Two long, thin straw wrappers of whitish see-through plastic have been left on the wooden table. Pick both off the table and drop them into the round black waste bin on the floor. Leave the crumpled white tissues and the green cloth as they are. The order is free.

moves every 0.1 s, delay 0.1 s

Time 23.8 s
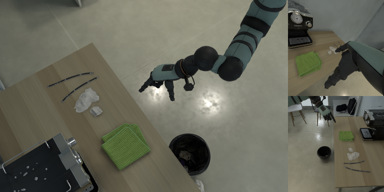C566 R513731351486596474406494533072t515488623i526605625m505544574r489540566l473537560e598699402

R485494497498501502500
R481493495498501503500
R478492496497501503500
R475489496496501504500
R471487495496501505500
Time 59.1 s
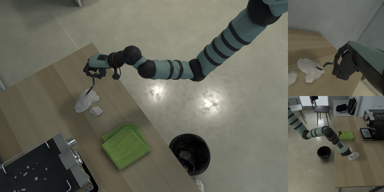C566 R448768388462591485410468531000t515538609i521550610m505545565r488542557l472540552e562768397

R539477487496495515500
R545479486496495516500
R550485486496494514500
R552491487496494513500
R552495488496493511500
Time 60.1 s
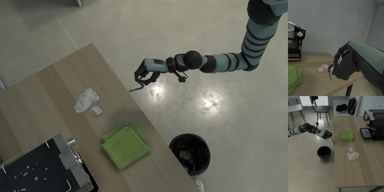C566 R501758375437566459424438518000t515538609i521549610m505545565r488542557l472540552e626774418

R548516489497491500500
R546521490497491498500
R544526490498491496500
R540531490499492495500
R536535491499493494500
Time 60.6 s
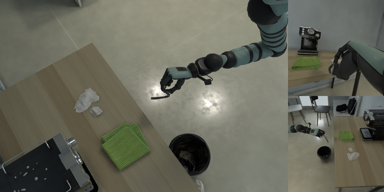C566 R527771369448566447419442508000t515538609i521549610m505545565r488542557l472540552e650762430

R532539492499493493500e521484506
R528541490499493492500e517489498
R524544487498494492500
R520546489498494493500
R516548488498494494500
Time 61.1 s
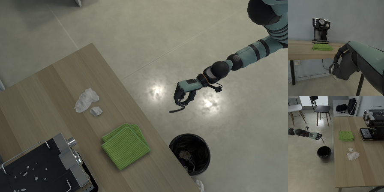C566 R542795364464571439411454499000t515538609i521549610m505545565r488542557l472540552e656757435

R514549485498494494500
R510549485498495494500e479511508
R508548485498495494500e475513509
R507549484498495495500e473514503
R506549482499495495500e473515498
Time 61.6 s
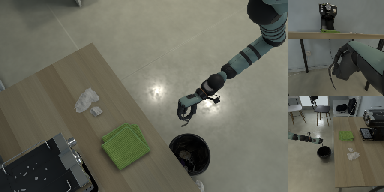C566 R549823355479571433407464491000t515538609i521549610m505545565r488542557l472540552e644763438

R506549483500495495500
R507549484500495495500
R509548485500494494500
R511549486501494494500
R514549488501495493500
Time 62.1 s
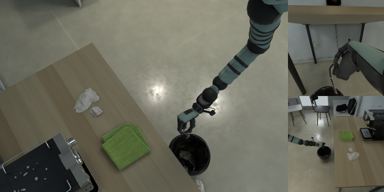C566 R554850346493572431406473481000t515538609i521549610m505545565r488542557l472540552e630771432

R515549492502495492500
R516549494502495492500
R516548494502495492500
R513544495502496492500
R511539495503497493500
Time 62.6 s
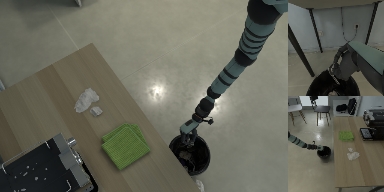C566 R563877342510574433405488472000t515538609i521550610m505545565r488542557l472540552e615777419

R510535496503497493500
R509527497503498494500
R507520497504499496500
R508519498504498496500
R505514498503498497500
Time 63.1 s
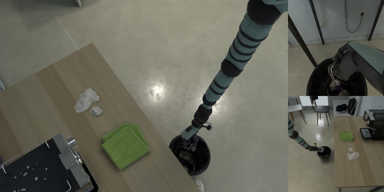C566 R568891341519576437405497469000t515538609i521550610m505545565r488542557l472540552e602778408

R500505498
hold
R503502503
hold
hold
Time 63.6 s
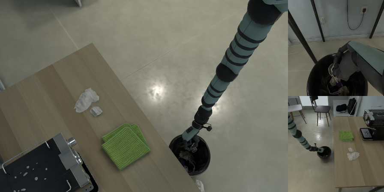C566 R569893341521576439405500468000t515538609i521550610m505545565r488542557l472540552e595778401

hold
hold
hold
R500500500e497499497
hold
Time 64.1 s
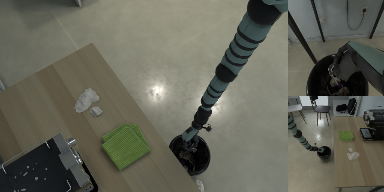C566 R569893340521576439405500467000t515538609i521550610m505545565r488542557l472540552e594777401

hold
hold
hold
Rt501502498i500499498m500500501r500500501l500499501
Rt501495499i501508499m500499505r500499505l500499504
Rt501490501i502515500m500500506r500497507l501498507
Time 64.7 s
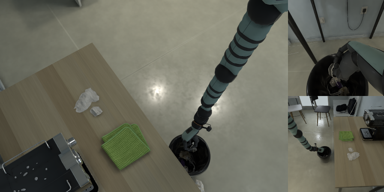C566 R569893340521576439405500467000t515538608i521550609m505545565r488542558l472539553e593777400

Rt500489501i501515500m500500506r500498507
Ri501509501m500500505
hold
hold
hold
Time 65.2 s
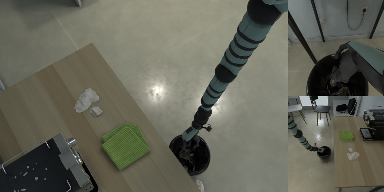C566 R569893340521576439405500467013t515527609i523566610m505544574r489540566l473537559e593777400

hold
hold
hold
hold
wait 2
R500497499501500501500t500498500i500503500
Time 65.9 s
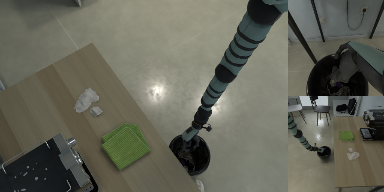C566 R569893340521576439405500467013t515527609i523566610m505544574r489540566l473537559e593777400

R499491499t501494500i501506500
R501488502501500501500t501491500i501509500
R498487502502500502500t500491500i501508500
R497481499
R499473499501500501500
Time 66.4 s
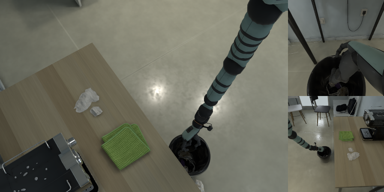C566 R568889341520578441406499467026t516518609i523574610m505544574r489540566l473537559e605778412

R501469501
R500463500
R500456499
R501453500498501499500
R501453500496501497500
